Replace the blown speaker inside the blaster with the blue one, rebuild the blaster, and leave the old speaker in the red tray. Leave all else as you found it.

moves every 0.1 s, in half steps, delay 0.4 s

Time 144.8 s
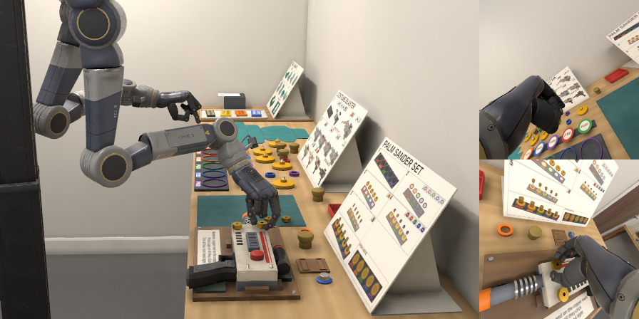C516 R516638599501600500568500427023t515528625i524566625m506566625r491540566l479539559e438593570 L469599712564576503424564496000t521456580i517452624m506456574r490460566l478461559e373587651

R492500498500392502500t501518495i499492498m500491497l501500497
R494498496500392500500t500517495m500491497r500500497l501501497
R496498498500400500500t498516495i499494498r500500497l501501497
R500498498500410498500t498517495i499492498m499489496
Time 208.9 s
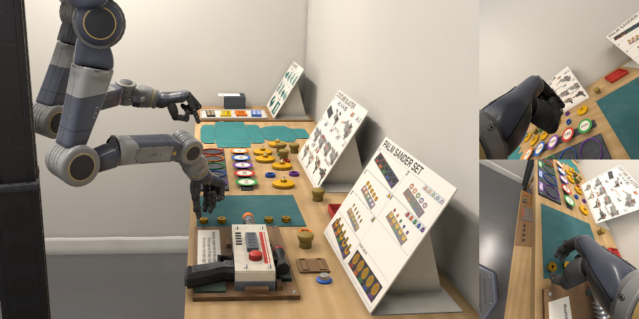C516 R478647641500600500544500590033t515522624i524571625m507571625r490541566l478539559e412591565 L469600712564576503424564496000t521456580i517452624m506456574r490460566l478461559e373587651

Rt500487502i498516503m498484489
Rt500475501i496527501m498476472
Rt500470499i495528498m500477456
Rt500477497i493519496m501490464
Ri497509497m501496481
Ri497504499m501499492
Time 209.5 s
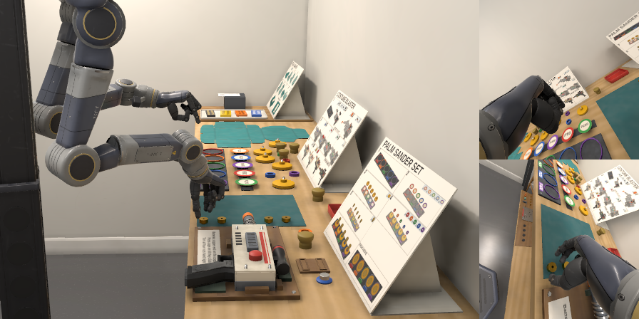C516 R477647641500600500544500590051t515505626i521592628m505550606r490541566l478539559e412591565 L469600712564576503424564496000t521456580i517452624m506456574r490460566l478461559e373587651

Rm500499496
Rt501500500i498500500
R500484496500504500500t500509501i499491501
R502462492500510500500t500516501i499488501
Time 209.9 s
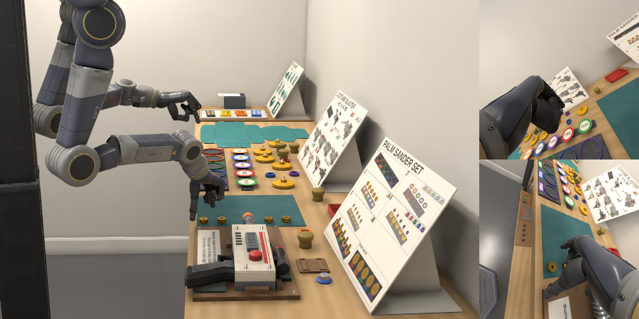C516 R477647641500600500544500590071t515488623i517605624m506543578r490541566l478539559e412591565 L469600712564576503424564496000t521456580i517452624m506456574r490460566l478461559e373587651

R512444470500518500500t500515499i500487501
R526438438500528500500t500512494i500487491
R538452412500538500500t501511487i501487486
R546474398500544500500t501510484i501489483
